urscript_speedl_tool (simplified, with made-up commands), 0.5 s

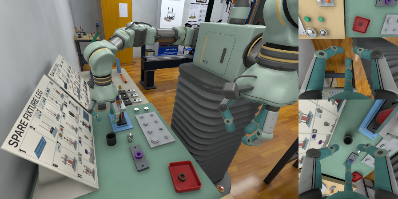R -152 359 457, 0 100 1, 93 0 37, 54, tips 0 -35 146, 30 17 147, -30 18 147. L 217 214 236, 0 100 0, -79 0 61, 29, tips 0 23 146, 20 -11 146, -20 -11 146. Base. Camera 505, 2 51 86, 100 -4 0

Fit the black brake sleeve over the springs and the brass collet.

right: speedl(in_tool([-0.001, 0.000, 0.084, 0.00, 0.00, 0.00]), a=5)
right: rq_move(159)
right: set_thumb([0.000, 0.000, 0.000])
right: set_index([0.000, 0.000, 0.000])
right: set_middle([0.000, 0.000, 0.000])
left: speedl(in_tool([0.000, 0.000, 0.000, 0.00, 0.00, 0.00]), a=5)
left: rq_move(203)
left: set_thumb([0.000, 0.000, 0.000])
left: set_index([0.000, 0.000, 0.000])
left: set_middle([0.000, 0.000, 0.000])
set_base([0.000, 0.000, 0.000])
